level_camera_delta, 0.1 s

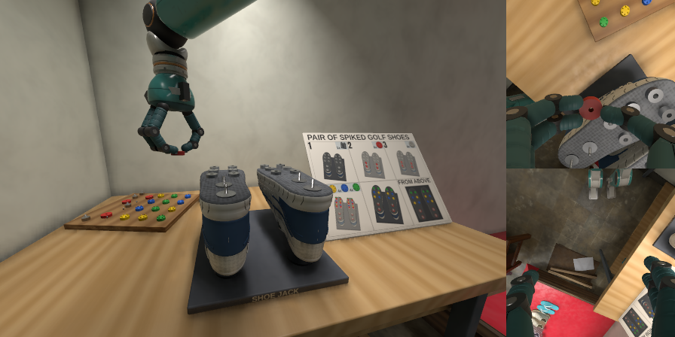R 325 -89 12, 0 100 0, -69 0 72, 126, tips 0 -75 146, 12 74 147, -12 74 147. L -158 37 354, -1 100 1, 52 0 85, 18, tips 0 19 130, 12 -16 131, -12 -16 131. Base. Head 46 11. Camera 257, 0 19 98, 100 0 0

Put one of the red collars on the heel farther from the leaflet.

R500500500500500500500 L554497470499500500485t500496498i500503498m500503499 B500500500
